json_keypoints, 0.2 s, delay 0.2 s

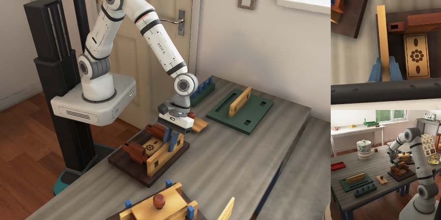R 513 -290 75, -12 -40 -91, -96 29 0, 14. Base. Camera 738 -939 723, -28 76 -58, 94 34 0
{"arm": {"points": [527.0, -241.5, 183.9, 529.0, -294.5, 75.0, 496.9, -284.8, 74.8]}, "base": [0.0, 0.0, 0.000]}

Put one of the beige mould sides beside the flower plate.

{"arm": {"points": [503.1, -233.2, 183.4, 498.0, -284.4, 74.5, 478.5, -278.6, 74.6]}}
